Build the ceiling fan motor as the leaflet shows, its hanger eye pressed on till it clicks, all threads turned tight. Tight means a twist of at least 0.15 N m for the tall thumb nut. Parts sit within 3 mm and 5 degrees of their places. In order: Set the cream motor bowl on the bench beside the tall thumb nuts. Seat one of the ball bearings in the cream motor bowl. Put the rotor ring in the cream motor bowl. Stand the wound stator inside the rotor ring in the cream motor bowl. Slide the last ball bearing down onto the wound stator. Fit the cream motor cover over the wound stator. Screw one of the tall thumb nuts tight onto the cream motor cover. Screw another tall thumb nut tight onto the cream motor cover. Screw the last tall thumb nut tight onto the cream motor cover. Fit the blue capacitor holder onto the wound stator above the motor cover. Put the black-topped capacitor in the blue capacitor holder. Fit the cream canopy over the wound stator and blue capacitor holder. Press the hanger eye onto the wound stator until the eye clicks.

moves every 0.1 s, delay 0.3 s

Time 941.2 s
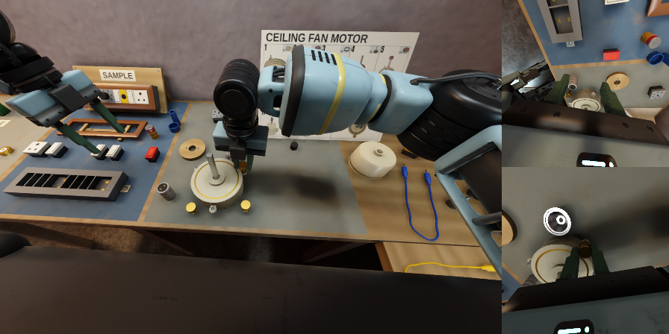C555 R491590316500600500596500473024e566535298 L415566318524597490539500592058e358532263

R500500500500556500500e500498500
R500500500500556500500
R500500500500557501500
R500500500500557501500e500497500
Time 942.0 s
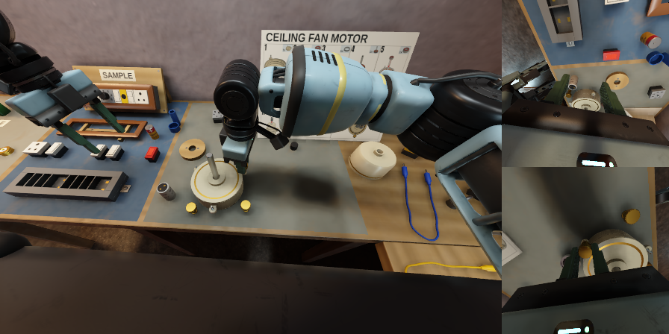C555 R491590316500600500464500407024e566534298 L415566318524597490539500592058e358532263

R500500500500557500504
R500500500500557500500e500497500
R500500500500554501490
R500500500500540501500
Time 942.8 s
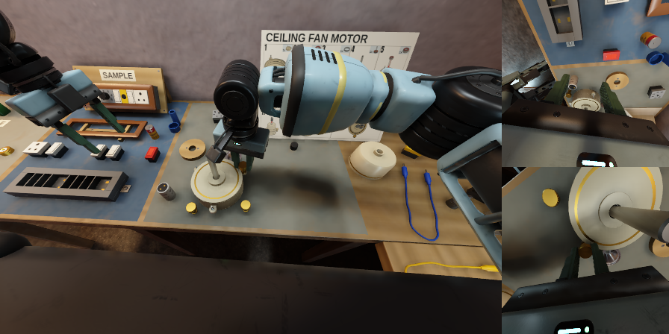C555 R491590316500600500406500534024e566534298 L415566318524597490539500592058e358532263

R500500500499511500500
hold
R500500500500501500500
hold
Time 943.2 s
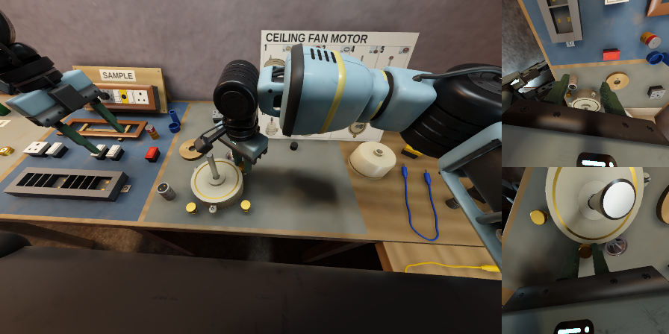C555 R491590316500600500426500568024e566533298 L415566318524597490539500592058e358532263

R500500500500500500510
R500500500500500500509
hold
hold
hold
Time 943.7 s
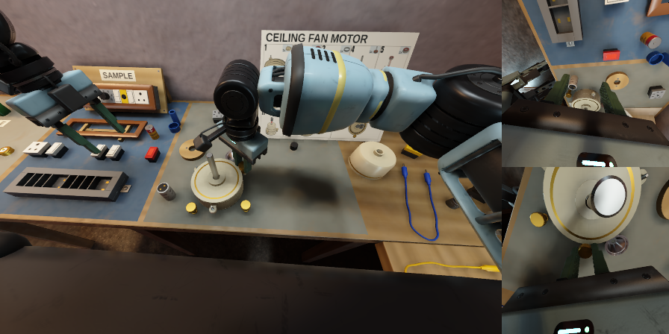C555 R491590316500600500428500569028e566533298 L415566318524597490539500592058e358532263

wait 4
R500501500
hold
hold
hold
R500491500 L506502497500493501482
R504482500500501501500 L512504493501484502500
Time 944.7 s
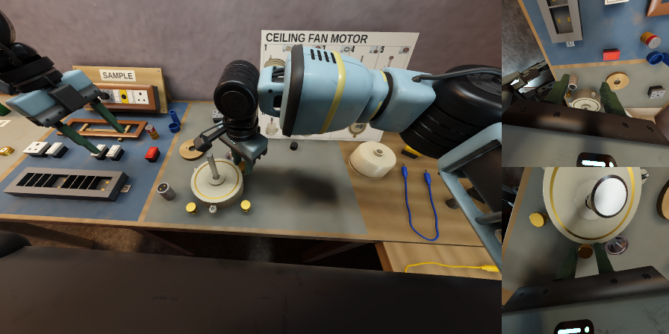C555 R491591316500600500428500569032e566533298 L415566318524597490539500592058e358532263

R517479501499506502500 L519506488501475503500
R533481502497510503508 L525507485501467504500
R544486503495513505500 L530509483501463505500e501496502
R549492504495515506500 L531509482500461505500e504495508
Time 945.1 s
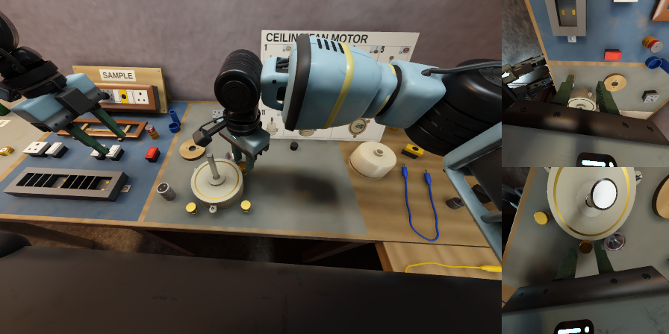C555 R493586316499600500429500570032e567532298 L418568316523597494524500597040e358532263

R551496504496516506500 L530509482499461504500e507495514
R552499503496516506500 L529510481498461504500e511496520
R552499504496517507500 L529509480497461503500e516495525
R553499504496517507500 L529509480496460503500e520495528
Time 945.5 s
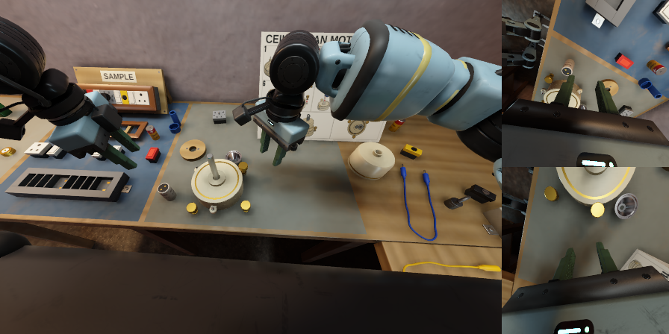C555 R511581318491599495445499583040e585531294 L430572309515599505470500595040e358531264

R554499505497517507500 L530510479496460503500e524493529
R553498505497516507500 L530509479496460503500
R553499505498516507500e537503463 L529509479495461502500
R553499506498517508500e533502463 L527509480495463501500
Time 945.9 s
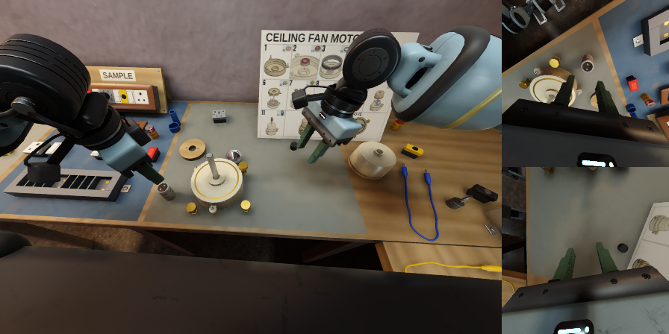C555 R534580319479598493467500594040e606534282 L443576300506600507423500564040e365529274

R554499506499517508500e531503460 L522508484496471500500
R554499506500517508500 L515505489497480500500
R553497506501517508500 L508501495499490500500
R553500506500516507500
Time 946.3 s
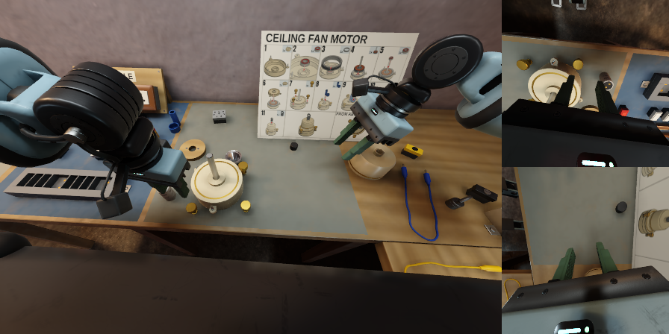C555 R557580321467594497492500600040e623536266 L454580292500600502401500515040e376526286

R550499506500515507500 L500500500
R547499506501514506500
R536499505502511505500
R524499503501508503500
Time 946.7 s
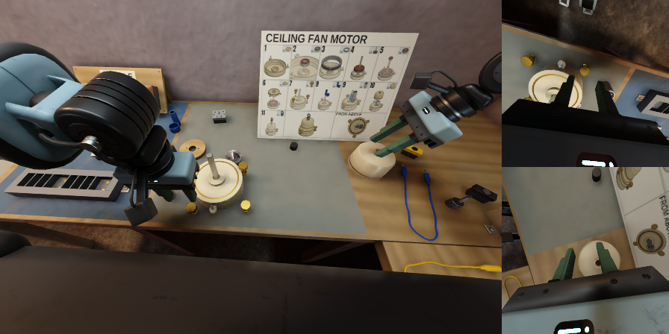C555 R580579323457590507516500599040e632538251 L457581290499600500400499502040e381526290

R511500502
R503500501500501500500
hold
L500500500500499500500
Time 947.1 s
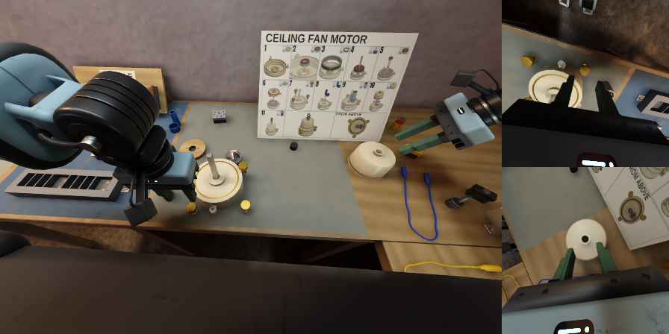C555 R593579325452587515531500595040e636539242 L457581290500600500400500502040e381526290

hold
hold
L500507500
L500515501
L500523501
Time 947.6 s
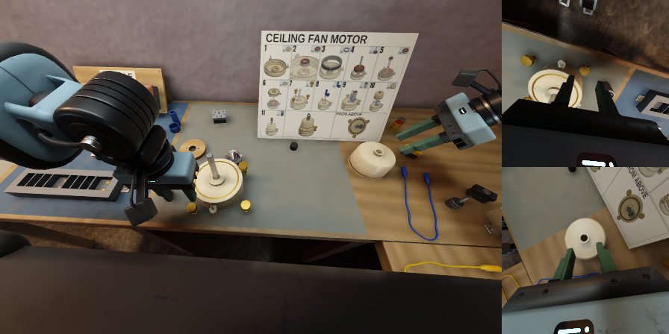C555 R594579325453587515531500595040e636539242 L457581290500600500400500501040e381526290

L500528501
L501527500
L501522500e502510502
Re500497499 L500516500e500506501
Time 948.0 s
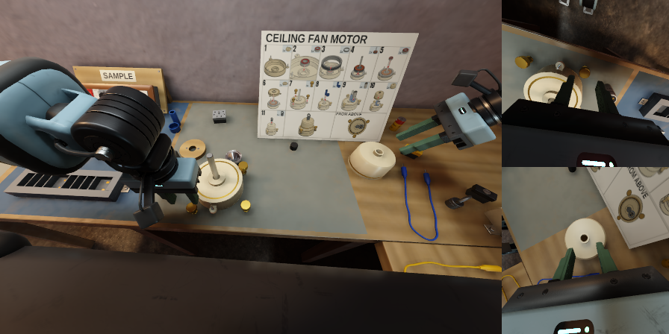C555 R594579325453587515531500595040e636539242 L457587290500600500400500501040e381530290

L500511500e498504500
R500499500
L500502500
L500501500500501500460
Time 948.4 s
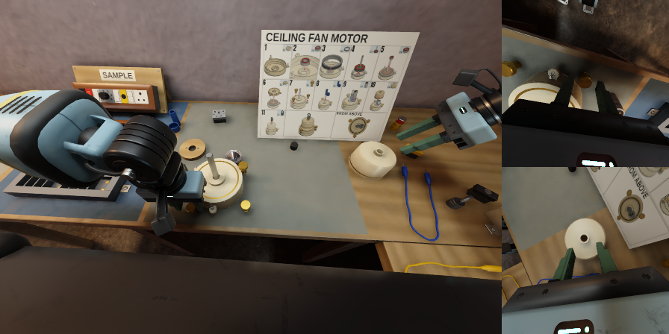C555 R593579325453587515531500595040e636538242 L458596290499600500400499501040e381534291

hold
L499501500
hold
hold
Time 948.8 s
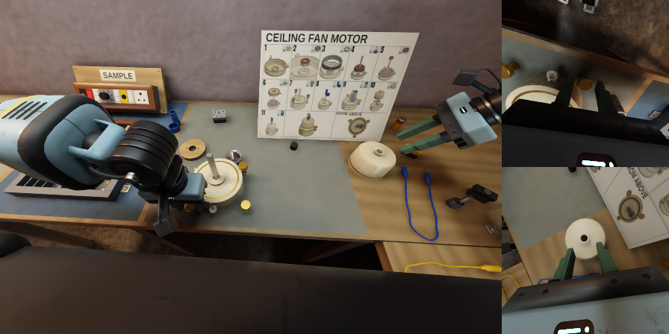C555 R594579325453587515531500595040e636538242 L458597290500600501400500501032e381535291

hold
L499493500
L499484500
L500472501
L501464500500499500500
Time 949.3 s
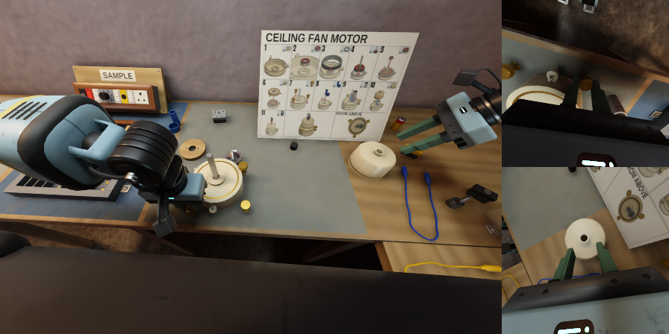C555 R594579325453587515531500595040e636538242 L458597290500600500400500502023e381535291

L504464499500495500500
Re500500500 L508470498499490500500e508480503
L511479498499486500500
L514487497500482500500
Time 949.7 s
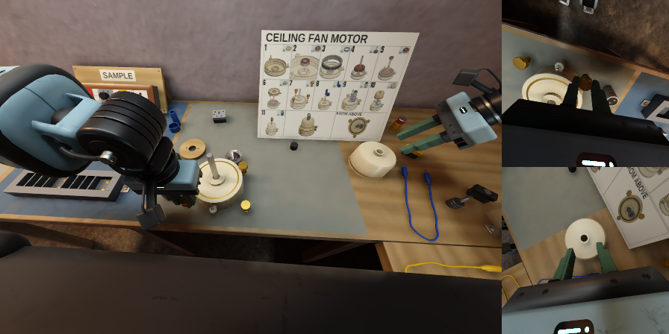C555 R594579325453587515531500595040e636538242 L458585290500600501400500500023e381530290

L518493495500477500500
L522495493500472500500
L525496493500470500500e526488513
L525498493500469499500e526486510
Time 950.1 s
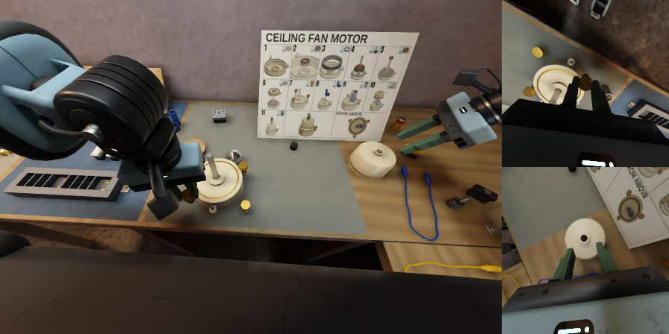C555 R594579325453587515531500595040e636538242 L463577289500600500403500477023e385523292

L523504493500471499500e524493510
L519511494500474500500e522500510
L512514497500484500500e515503507
L505515499
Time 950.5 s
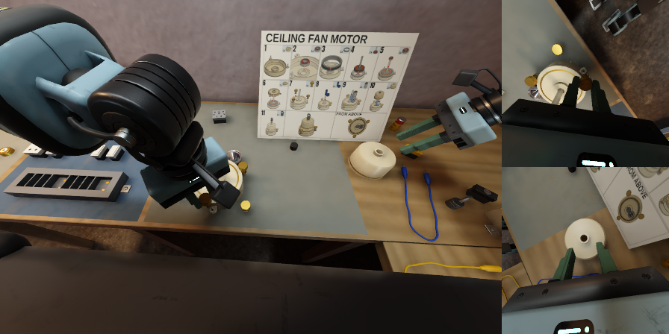C555 R594579325453587515531500595040e636537242 L473575286500600500422500438023e396518297

L501509499500499499500
hold
hold
hold
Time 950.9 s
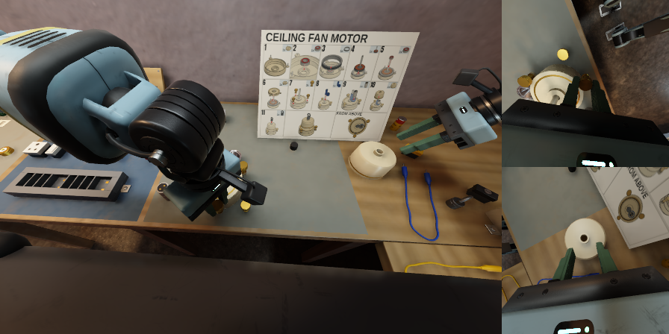C555 R593579325453587515531500595040e636538242 L477581285500600500435500424023e403519300

L494500504
L488501508
L485505510
L486507509500500501500
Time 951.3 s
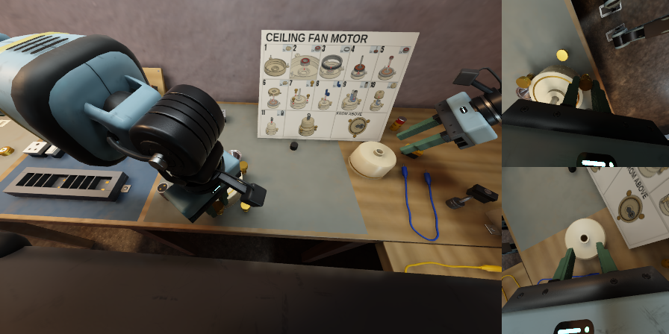C555 R593579325453587515531500595040e636538242 L477581284500600500435500424023e402520300

L492508506
L497508502
L500509500
L500508500
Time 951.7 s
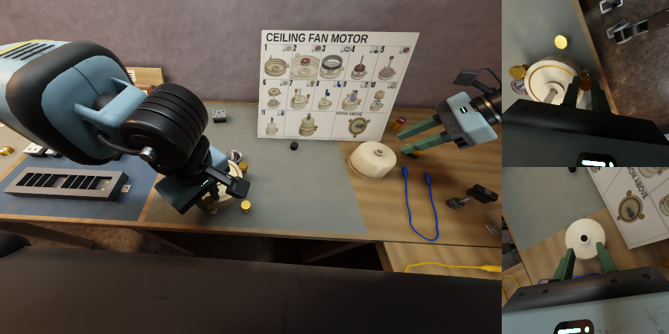C555 R594579325453587515531500595040e636538242 L472584288500600500435500424023e396522298

L500508499
L500507500
L500504500
hold
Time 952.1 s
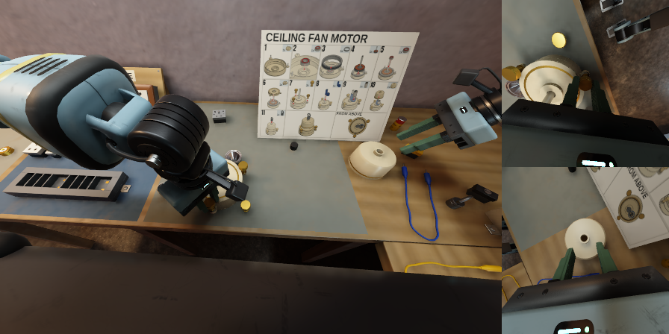C555 R594579325453587515531500595040e636538242 L471587289500600500435500424023e396524298

hold
L500502500500523500500
L500502500500546500500e499501500
L500502500500556500500
L500502500500557500500
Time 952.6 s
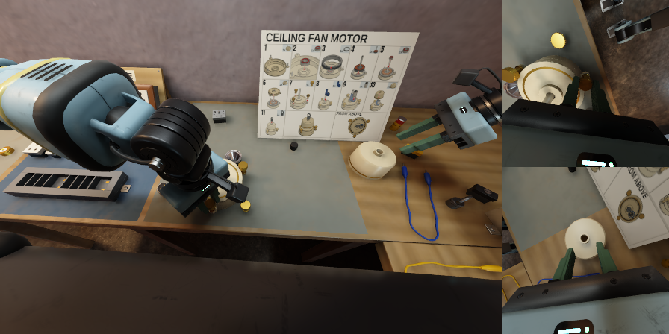C555 R594579325453587515531500595040e636538242 L471588289500600500435500424023e396525299

L500502500500557500500
L499502500500557500500e499503500
Re500501500 L499502500500557500500
L499502500500557501500
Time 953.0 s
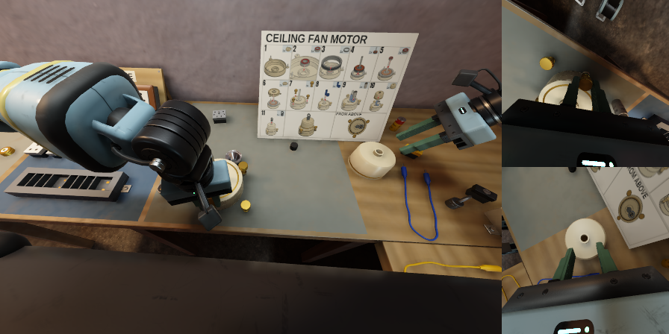C555 R594579325453587515531500595040e636538242 L472589289500600500401500487023e396526299

L499502500500558501500
L500502500500557500500
L500502500500557500500
L499502500500557501500e500503501
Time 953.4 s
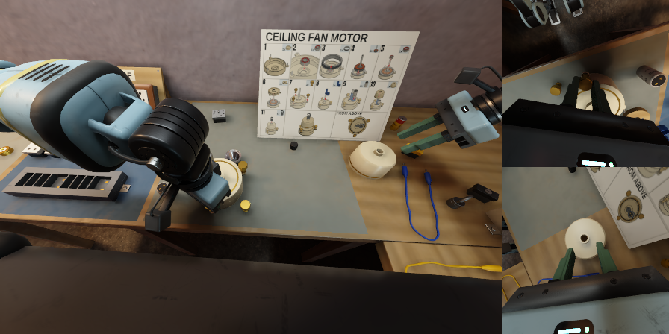C555 R593578325452587516531500595040e636537242 L471588289500600500424500564023e395526299

Re500499500 L499502500500557501500
L499502500501557500500
L499502500500557500500
L500502500500557500500
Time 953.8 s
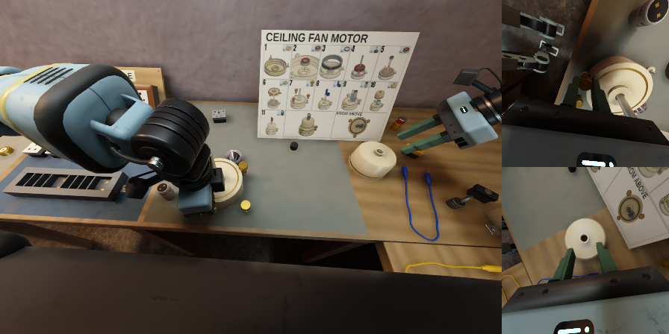C555 R593578325453587515531500595040e636537242 L472587288500600500497500600023e395528299

L500502500501557500500e500502500
L499502500501557500500
L499502500501557500500
L500502500500557500500
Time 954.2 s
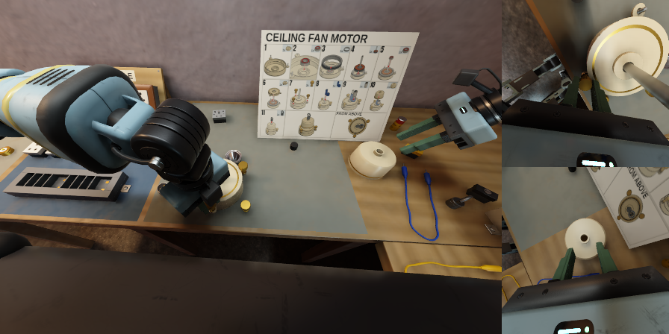C555 R594579325453587515531500595040e636537242 L472588289500600500572500569023e395529299

L500502500500557500500e499500500
L500502500500557500500
L500502500500557500500
L500502500500556500500
